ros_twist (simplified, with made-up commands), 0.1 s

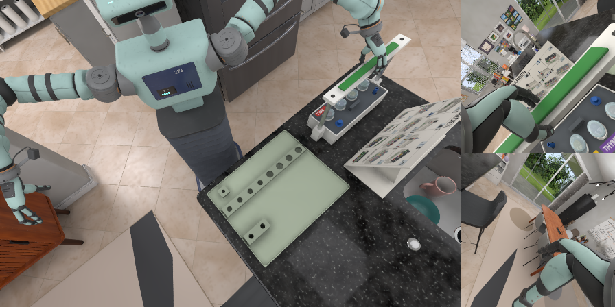R 414 -438 1315, 1 0 -100, 98 -18 1, 81, tips 13 -10 103, 18 89 104, 3 90 105. L 197 698 1216, -1 1 -100, -91 -41 0, 42, tips 13 -16 104, 20 -71 105, 5 -71 105. Base. Camera 715 137 1904, -44 -1 -90, 25 96 -13

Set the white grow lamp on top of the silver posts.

right_twist: {linear: {x: 0.000, y: 0.000, z: 0.000}, angular: {x: 0.00, y: 0.00, z: 0.00}}
right_gripper: {position: 0.081}
right_thumb: {thumb_x: 0.000, thumb_y: 0.000, thumb_z: 0.000}
right_index: {index_x: 0.000, index_y: 0.000, index_z: 0.000}
right_middle: {middle_x: 0.000, middle_y: 0.000, middle_z: 0.000}
left_twist: {linear: {x: -0.001, y: -0.001, z: -0.029}, angular: {x: 0.00, y: 0.00, z: 0.00}}
left_gripper: {position: 0.028}
left_thumb: {thumb_x: 0.000, thumb_y: 0.000, thumb_z: 0.000}
left_index: {index_x: 0.000, index_y: 0.000, index_z: 0.000}
left_middle: {middle_x: 0.000, middle_y: 0.000, middle_z: 0.000}
cmd_vel: {linear: {x: 0.000, y: 0.000}, angular: {z: 0.00}}
